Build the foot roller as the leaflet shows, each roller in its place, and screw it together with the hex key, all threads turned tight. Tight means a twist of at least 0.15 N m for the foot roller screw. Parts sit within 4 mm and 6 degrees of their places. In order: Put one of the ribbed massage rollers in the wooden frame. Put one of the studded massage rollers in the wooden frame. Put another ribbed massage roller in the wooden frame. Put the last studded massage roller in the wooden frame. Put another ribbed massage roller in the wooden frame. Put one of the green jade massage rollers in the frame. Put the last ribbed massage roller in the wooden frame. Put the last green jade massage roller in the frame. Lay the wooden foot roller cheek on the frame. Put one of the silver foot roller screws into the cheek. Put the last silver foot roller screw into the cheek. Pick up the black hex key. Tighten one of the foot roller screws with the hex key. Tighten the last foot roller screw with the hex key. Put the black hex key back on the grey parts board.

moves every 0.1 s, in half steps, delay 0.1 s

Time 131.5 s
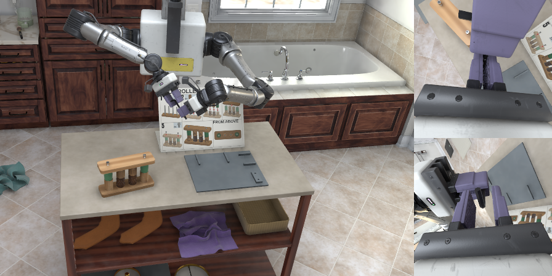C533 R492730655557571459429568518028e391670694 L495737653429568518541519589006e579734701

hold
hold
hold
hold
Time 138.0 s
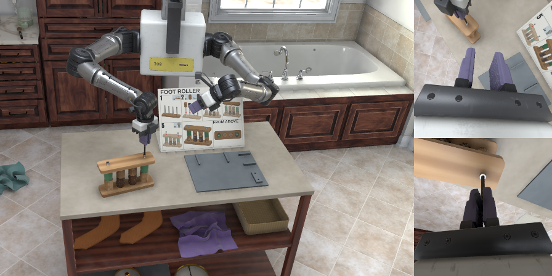C533 R461771645500600501566500575006e391704683 L507730651429568518541519589026e585731703

R500500500500548500500
R500500500500598500500e500494500
R500500500500622500500e503486501
R500500500500624500500
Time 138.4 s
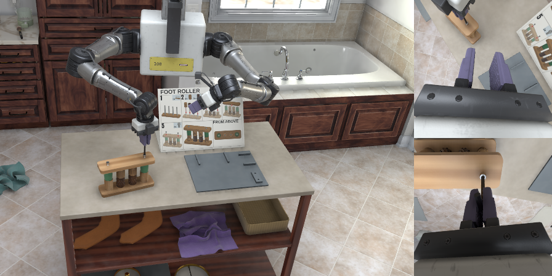C533 R461771645500600501592500540006e391703683 L507730651429568518541519589026e585730703

R500500500500622500500e503490501
R500500500498624501500
R500500500500624500500e503486501
R500500500500624500500
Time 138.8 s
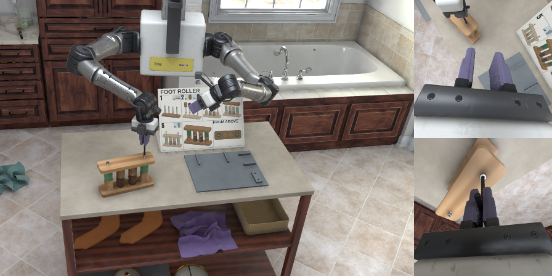C533 R461771645500600500589500454006e392701683 L507730651429568518541519589026e585731703

R500500500500622500500
R500500500500622500500e504488500
R500500500500624500500
R501500502500624500500e507482501
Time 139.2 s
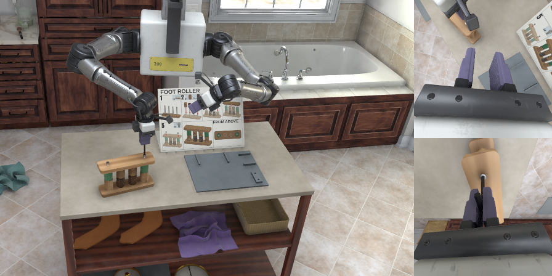C533 R460771645501600500521500402006e393699683 L507730651429568518541519589026e585731703

R501500502500624500500
R500500500500622500500
R500500500500624500500e509486500
R500500500500624500500
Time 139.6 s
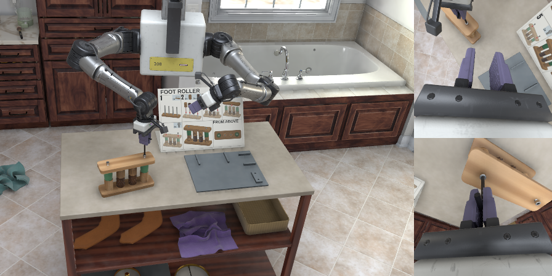C533 R461771646500600499437499422006e394696684 L507730651429568518541519589026e585731703

R500500500500624500500e512480501
R500500500500622500500
R500500500500622500500e512482501
R500500500500624500500
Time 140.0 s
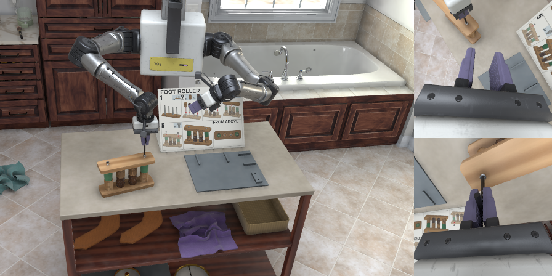C533 R461771646500600500400500499006e396693684 L507730651429568518541519589026e585731703

R500500500500624500500e513482500
R500500500500624500500
R500500500500624500500e503494501
R500500500500614500500
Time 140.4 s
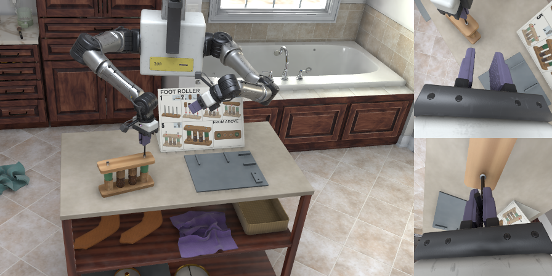C533 R461771645499600500437500578006e398690684 L507730651429568518541519589026e585731703

R500500500500574500500
hold
hold
R500500500500500500500
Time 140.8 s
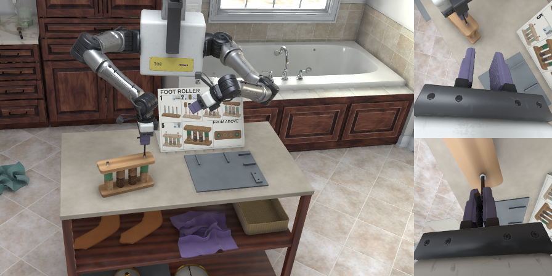C533 R461771645500600500476500597006e398689684 L507730651429568518541519589026e585731703

hold
R500492500
R500486500500492500500
R500488500500452500500
R500496500500408500500
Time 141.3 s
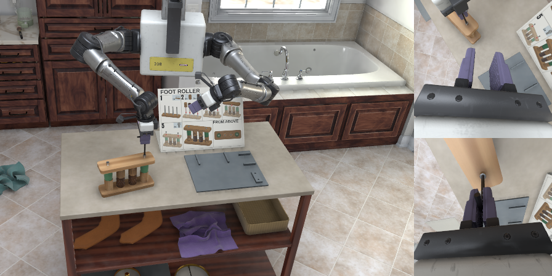C533 R461769645500600500471500596006e397689684 L507730651429568518541519589026e585731703

R501500502500382500500e488522497
R500500500500378500500
R500500500500378500500e493514499
R500502500500378500500
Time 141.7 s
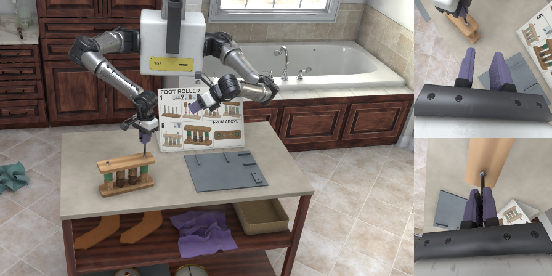C533 R461769646500600500410500543006e395694684 L507730651429568518541519589026e585731703

R500500500500378500500e493514499
R498500501500378500500
R500500500500378500500e491514500
R500500500500378500500
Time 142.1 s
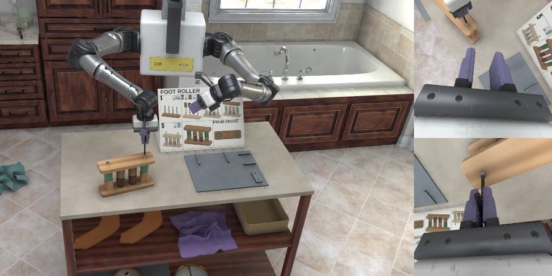C533 R461769646500600500409500458006e393697684 L507730651429568518541519589026e585731703

R500500500500378500500e496508500
R500500500500378500500
R500500500498378501500
R497500499498378501500e496510500
